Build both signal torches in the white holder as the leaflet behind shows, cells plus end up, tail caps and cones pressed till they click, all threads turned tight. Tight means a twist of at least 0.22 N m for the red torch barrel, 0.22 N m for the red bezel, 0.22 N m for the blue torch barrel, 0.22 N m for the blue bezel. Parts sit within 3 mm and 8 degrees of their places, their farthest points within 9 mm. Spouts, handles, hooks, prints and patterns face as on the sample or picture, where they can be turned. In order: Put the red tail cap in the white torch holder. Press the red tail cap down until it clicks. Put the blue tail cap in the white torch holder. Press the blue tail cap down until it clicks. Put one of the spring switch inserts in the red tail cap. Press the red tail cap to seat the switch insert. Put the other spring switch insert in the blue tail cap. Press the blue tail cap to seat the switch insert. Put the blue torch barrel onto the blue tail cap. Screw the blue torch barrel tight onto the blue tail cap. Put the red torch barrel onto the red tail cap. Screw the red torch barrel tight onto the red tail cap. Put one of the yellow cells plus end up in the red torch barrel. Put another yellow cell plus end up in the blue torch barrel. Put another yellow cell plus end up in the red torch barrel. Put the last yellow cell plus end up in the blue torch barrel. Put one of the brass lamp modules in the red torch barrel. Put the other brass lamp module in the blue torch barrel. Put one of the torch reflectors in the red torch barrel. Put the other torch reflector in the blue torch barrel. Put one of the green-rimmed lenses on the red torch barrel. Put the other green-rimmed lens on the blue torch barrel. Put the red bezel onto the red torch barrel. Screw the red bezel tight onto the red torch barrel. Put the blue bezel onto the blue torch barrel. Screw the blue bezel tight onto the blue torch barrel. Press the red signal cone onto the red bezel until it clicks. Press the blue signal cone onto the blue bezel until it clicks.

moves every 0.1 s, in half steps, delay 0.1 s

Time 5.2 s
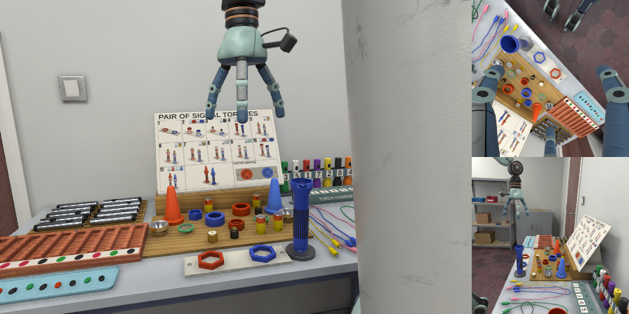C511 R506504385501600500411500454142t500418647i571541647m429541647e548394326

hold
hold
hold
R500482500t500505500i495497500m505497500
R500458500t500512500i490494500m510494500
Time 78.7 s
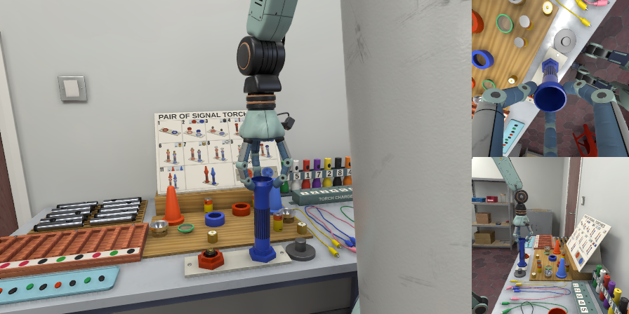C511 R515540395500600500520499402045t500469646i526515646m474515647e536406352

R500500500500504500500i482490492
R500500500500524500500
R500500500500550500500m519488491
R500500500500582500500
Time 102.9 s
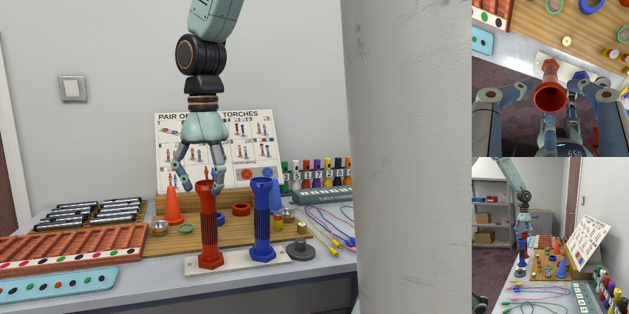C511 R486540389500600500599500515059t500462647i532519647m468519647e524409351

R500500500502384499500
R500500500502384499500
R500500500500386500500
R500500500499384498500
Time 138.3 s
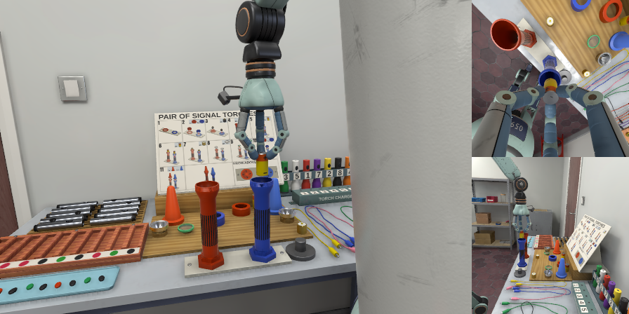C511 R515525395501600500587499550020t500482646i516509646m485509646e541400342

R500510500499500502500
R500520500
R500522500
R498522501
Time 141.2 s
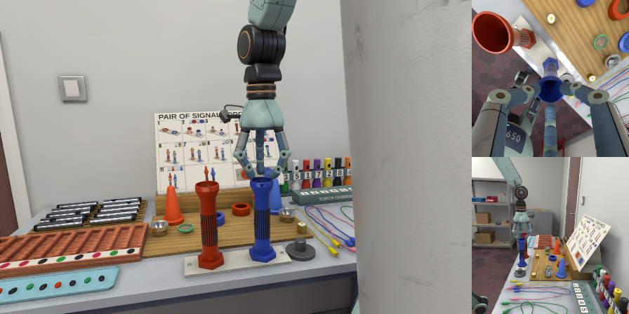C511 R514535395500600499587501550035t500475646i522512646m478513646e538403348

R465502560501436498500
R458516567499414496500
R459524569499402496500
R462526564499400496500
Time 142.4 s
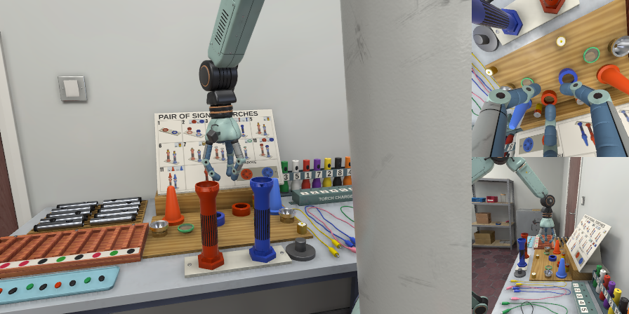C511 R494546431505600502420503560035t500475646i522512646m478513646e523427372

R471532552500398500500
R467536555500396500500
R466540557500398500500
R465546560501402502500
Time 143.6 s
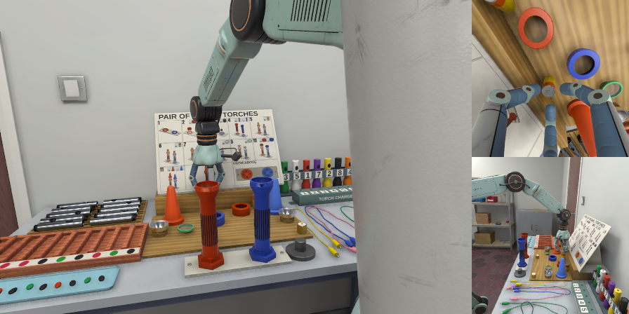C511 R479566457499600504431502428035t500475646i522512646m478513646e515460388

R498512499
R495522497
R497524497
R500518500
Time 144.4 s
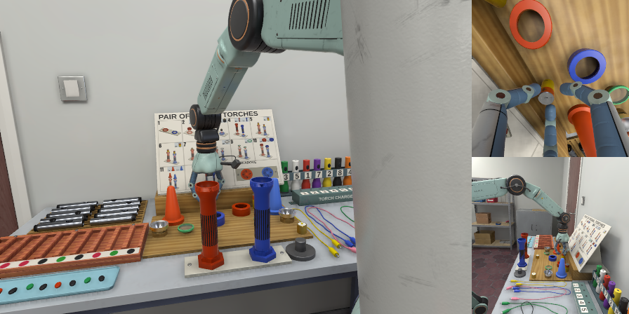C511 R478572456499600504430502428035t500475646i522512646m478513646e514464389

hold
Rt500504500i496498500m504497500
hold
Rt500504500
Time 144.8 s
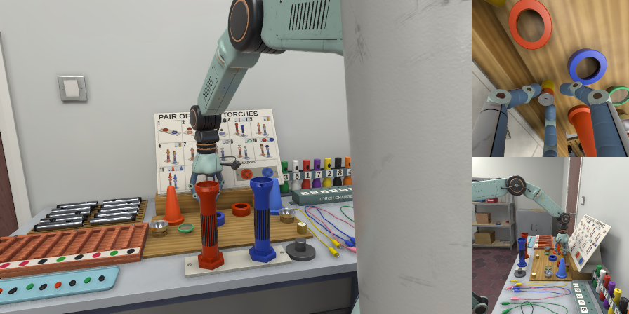C511 R478572456499600504430502428032t500476646i521512646m479512647e514464389

Ri496498500m501500500
Rt500499500i496498500
Ri496498500
Ri496498500
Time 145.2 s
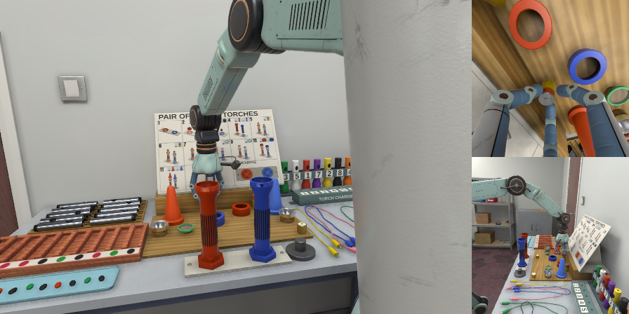C511 R478572456499600504430502428027t500478647i516509646m481512647e514464389

Ri496498500
Ri496498500
Ri496498500
Ri496498500
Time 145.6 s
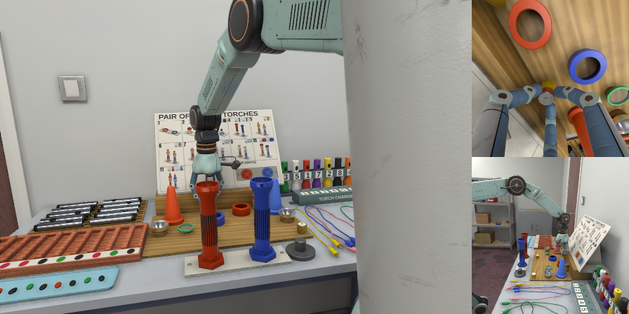C511 R478572456499600504430502428024t500477647i512507647m481512647e514464389

Ri496497500
Ri496497500
Rt500504499i496498498m505497498
Rt500507497i494496495m508495496
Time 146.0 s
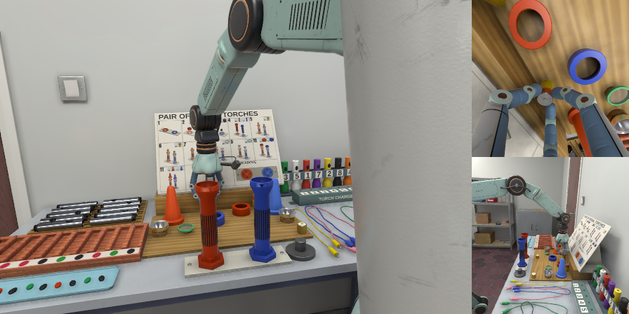C511 R478572456499600504430502428021t500476647i509505647m481512647e514464389

Ri494497495m509494496
R500492500t500508497i493496495m509494496
R499476498t500508497i492495495m510493495
R501454489t500509497m510492495
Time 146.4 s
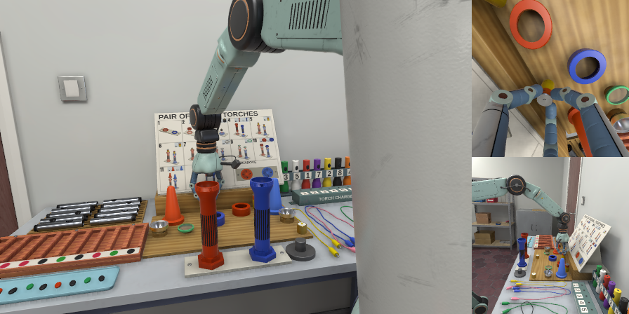C511 R478571456499600504430502428018t500478646i508504645m483511646e514463388

R503432472i491495495
R506416453t500509496m511491494
R508414438t500511495i489494493m512490493
R511420426t500512494i488493492m514489492
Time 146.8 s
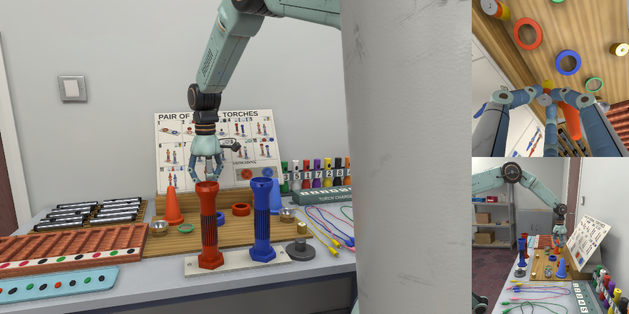C511 R479555449499600505431503428017t500479646i507504645m483511646e516449384

R511424418t500512495
R512430409i488494493
R512438409
R513440405
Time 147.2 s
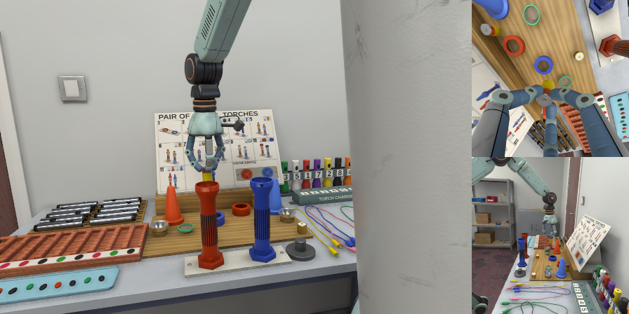C511 R482540431499600505430503428017t500479646i507504645m483511646e520427371

R513446403
R512448399
R513454397
R513462397
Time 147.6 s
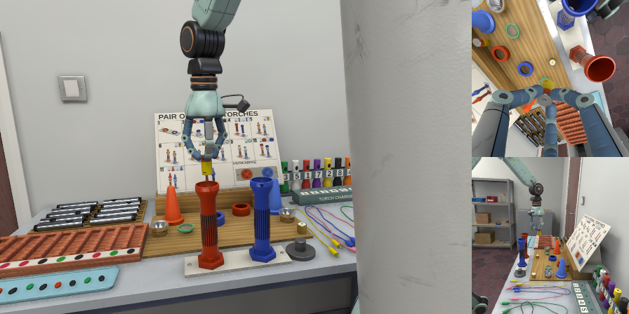C511 R484528409499600505431503428017t500479646i507504645m483511646e526411355

R512472401
R508488417i489494493m513488492
R506506445
R503514472
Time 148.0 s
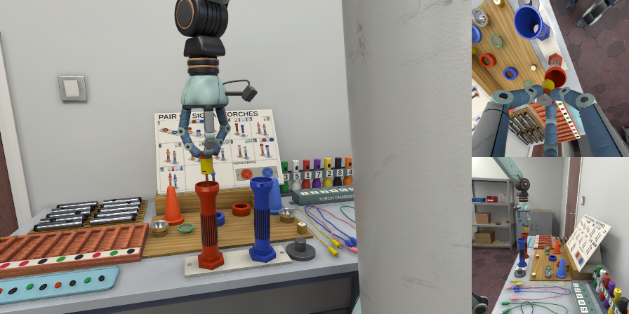C511 R487523390499600505431503428017t500479646i507504645m483511646e532402342

hold
hold
R500500500
Ri490495494m513488492
R499502498502500501500
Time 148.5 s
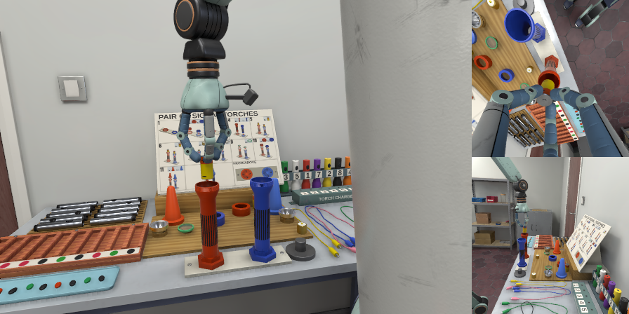C511 R487525388499600505430503428017t500479646i507504645m483511646e532402341

R499502498505500503500
R499502496509500502500
R500504494509500502500
R501504496507500502500
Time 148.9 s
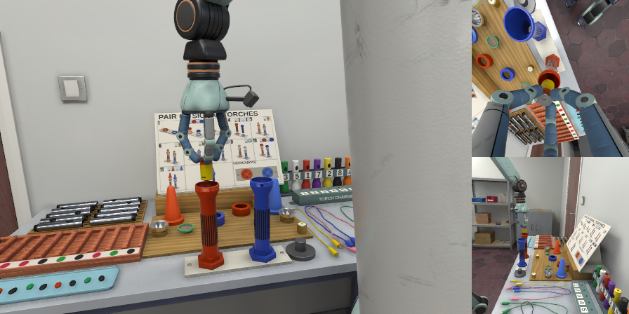C511 R487526387498600508430504428017t500479646i507504645m483510646e532401340

hold
hold
hold
R498516501
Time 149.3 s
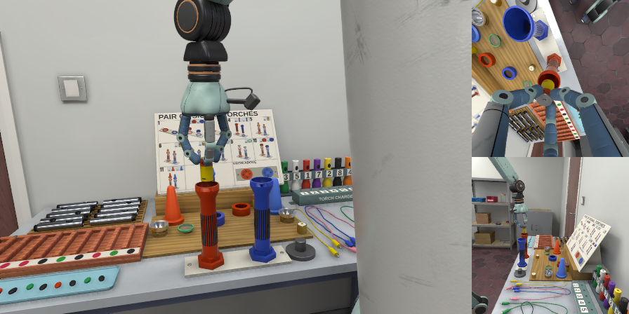C511 R487526387497599511430506428017t500479646i507504645m483510646e533401339

R498532501502500499500
R500534500i490495495m513487492
R500528500
R500524500
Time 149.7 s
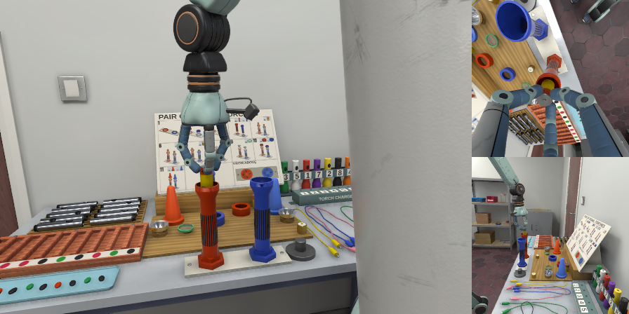C511 R487531387497599512431507428017t500479646i507504645m483510646e530403342

R500520500
Rt500513494i491496494
hold
hold
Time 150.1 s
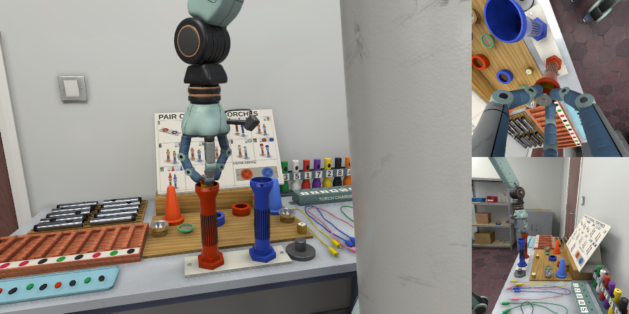C511 R487536387497599512430507428017t500479646i507504645m483510646e528404344

R500500500t500507497i495498497m507493496
Rt500499500i500500501m500499500
Rt500498500i502501500m498501500
Rt500496500i504502500m497502500
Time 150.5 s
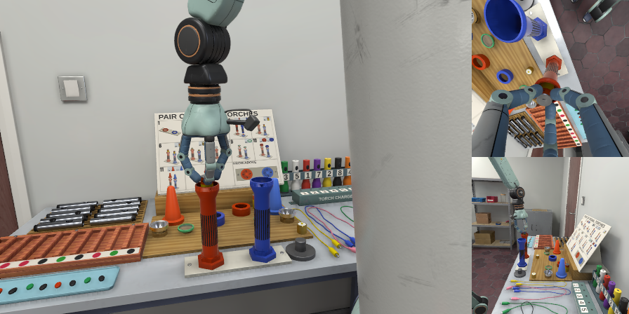C511 R487535387497599512430507428019t500477646i507504646m482511646e528404344

Rt500490500i515509500m491505500
Rt500488500i519511501m489506500
Rt500494500m493504500
hold
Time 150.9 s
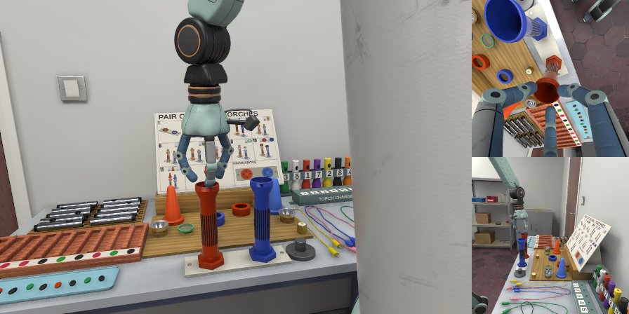C511 R487535387497599512430507428043t500467646i521512646m473515646e528404344

hold
hold
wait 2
R500496500
R500492500
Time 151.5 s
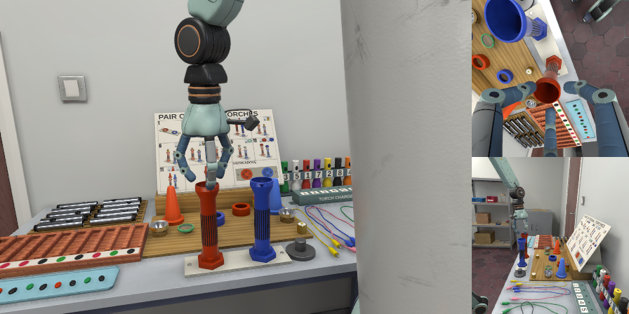C511 R487535387497599512430507428048t500467646i527516646m472516646e528404344

R500492500498500501500
hold
hold
hold
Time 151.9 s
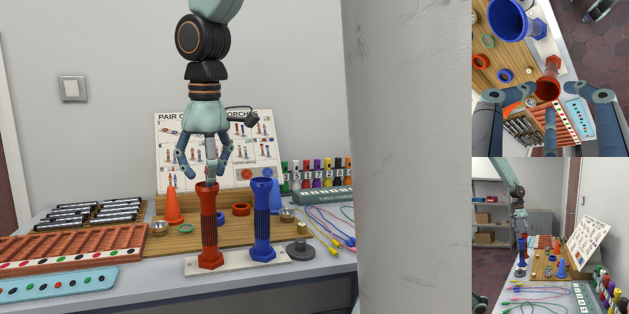C511 R487534387497599511430506428048t500467646i527516646m472516646e529404343

R506492513t500504500i496498500m504498500
R513484532
R523492560
R532506587t500504500i498499500m503498500
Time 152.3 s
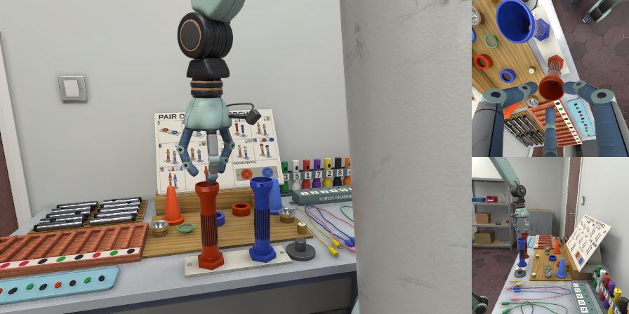C511 R488532390497599511430506428043t500470646i525515646m474515646e530404344

R538518600i496498499m504498499
R538526601i499499500m502499500
R540530599t500503499i494496498m505497498
R540534599502502499500t500499501i501500501m499500501
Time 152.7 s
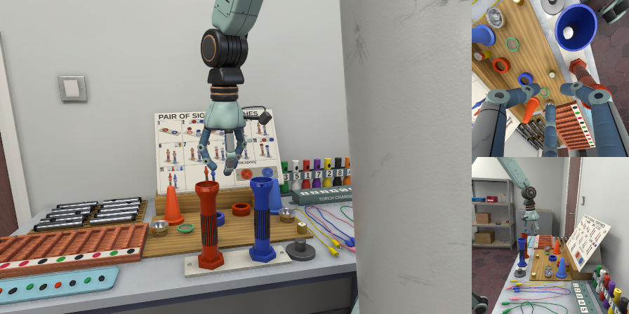C511 R496536410497599510430505428035t500474646i522513646m478513646e530409355

R537538598t500504499i495497498m505497498
R537540596t500499501i503502501m498501501
R539542595
R536542594
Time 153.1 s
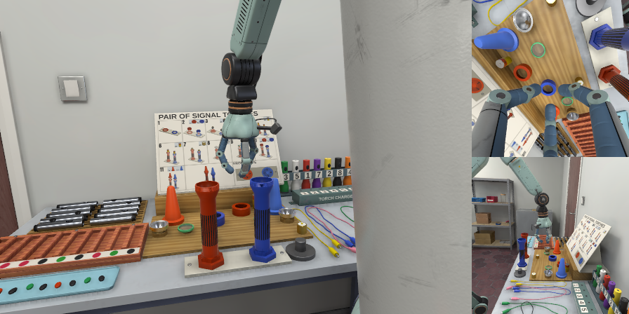C511 R504544432497599510430505429030t500476646i519511645m480511645e530420369

R534546592m498501501
R533550590
R532554585
R528556573502502499500
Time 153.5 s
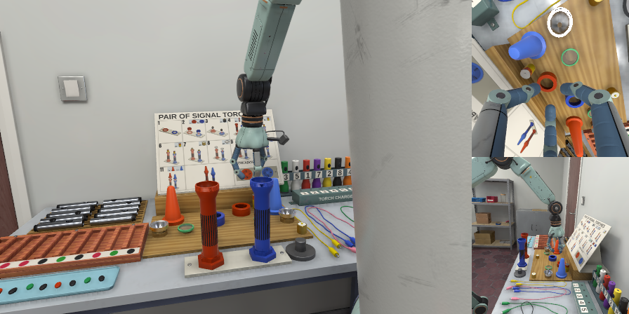C511 R512554452497599510430505429036t500474647i523513646m478513646e533435383

R520548550
R510536528
R503522512
hold
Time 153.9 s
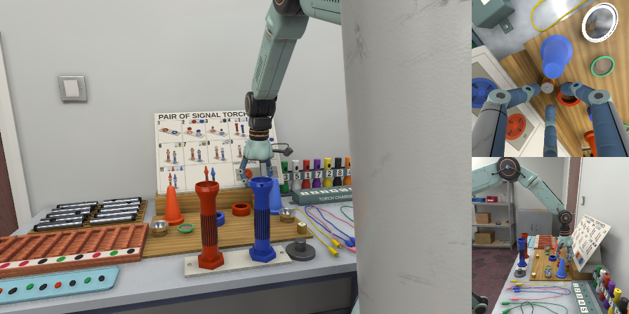C511 R517564464497599510429505429036t500474647i523513646m477513647e534448391

hold
hold
R498512499
R498524499502500501500
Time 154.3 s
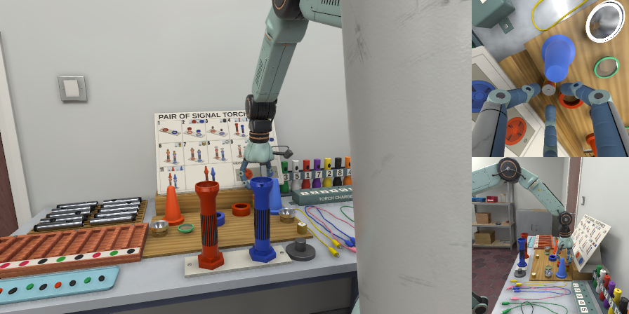C511 R517565464497599511429506430036t500474647i523513646m477513647e534449392

R498524499
R500520500
R500516500
R500514500
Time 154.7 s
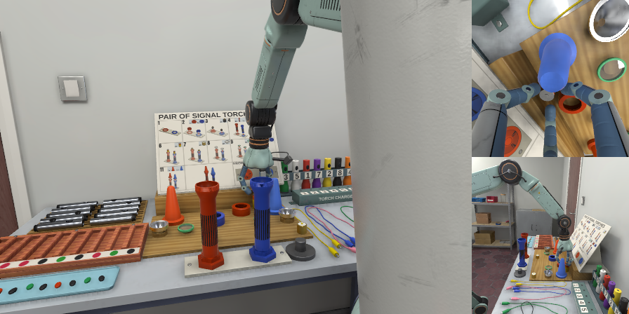C511 R516570464497599512429506430036t500474647i523513646m477513647e534451393

hold
R500502500
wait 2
Rt500505500i497498500m504498500
hold
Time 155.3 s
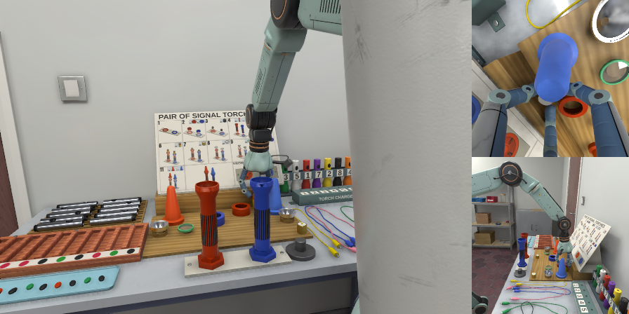C511 R516572464497599512429506430036t500474647i523513646m477513647e534453393

Rt500505500i496498500m504497500
Rt500505500i496498500m504497500
Rt500501500m500499500
Ri496498500
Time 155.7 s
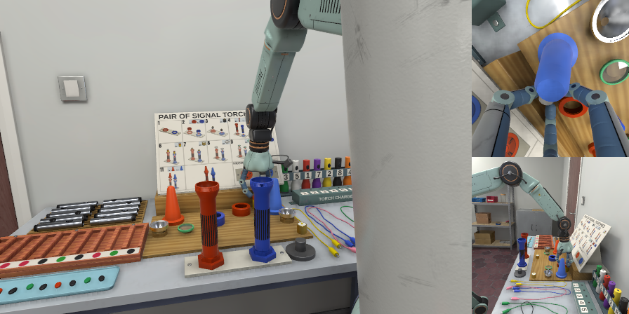C511 R516572464497599512429506430028t500479647i519511646m481512647e534453393

Rt500499499i496498500
Ri496498500m500500499
Ri496498500
Ri496498500
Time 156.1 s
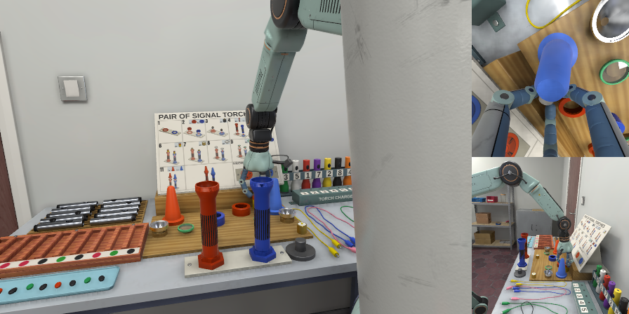C511 R516572464497599512429506430026t500478647i515509646m480512647e534453393

Ri496498500
Ri496497500
Ri496497500
Ri496497500
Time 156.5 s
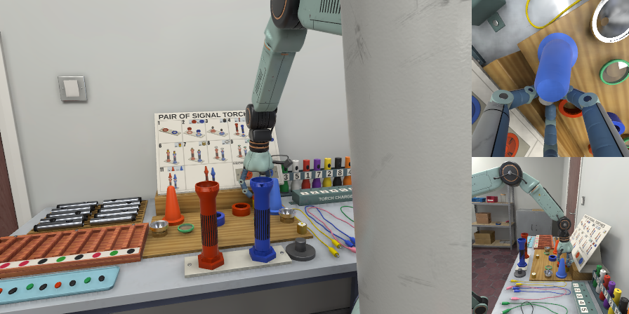C511 R516572464497599512429506430023t500478647i511507647m480512646e534453393

Rt500504499i496498498m504497499
Rt500507498i493496495m509495497
Rt500510496i490495493m512493495
hold
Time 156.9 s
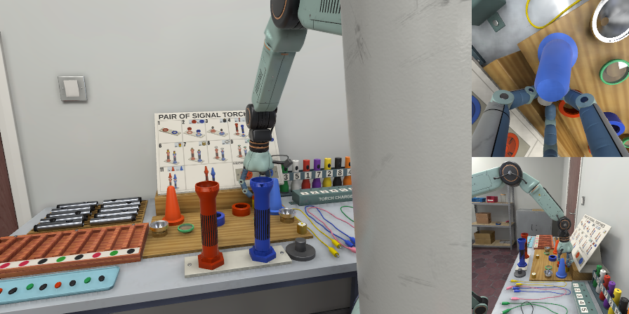C511 R516572464497599512429506430020t500479646i508505646m480512646e534453393

R499494498
R499480498t500507497i492495495
R500460492
R500440479t500508497m511492494
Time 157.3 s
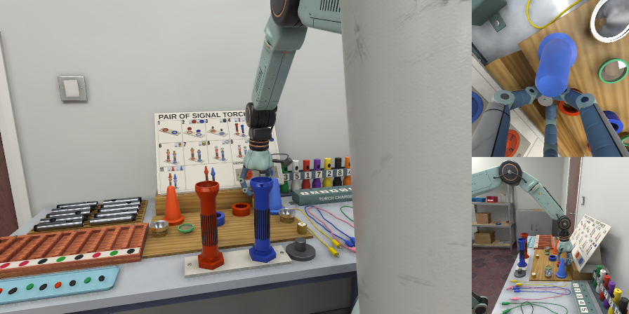C511 R516570464496599512429506430018t500480646i508504645m481512646e534451392

R500424463
R500422446t500510496i489494493m513491493
R498424434t500511495i488494492m514491492
R498430426498500499500t500512495i487494492m515490492
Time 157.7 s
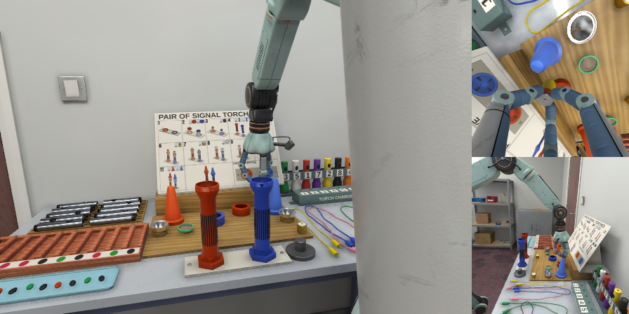C511 R516555456496599513429506430018t500480646i508504645m482511646e535436385

R497436422i488494492
R498440418
R499446415
R498448411
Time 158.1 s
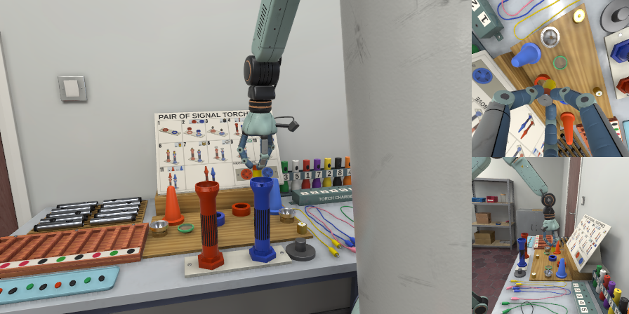C511 R516541440497599512429507430017t500480646i507504645m482512646e536419371

R498452411
R498454411
R498458409
R499462405t500512494i489495493
